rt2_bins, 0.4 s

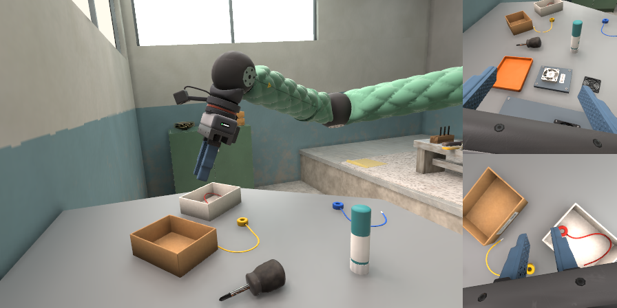R 975 -170 110, 39 9 -92, 22 -98 0, 30. L 740 284 133, 44 -80 -41, -89 -33 -33, 110. Camera 945 380 260, -6 -98 -21, -99 8 -7

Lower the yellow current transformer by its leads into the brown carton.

0 123 152 126 126 140 30 186 128 128 128 128 128 128 0
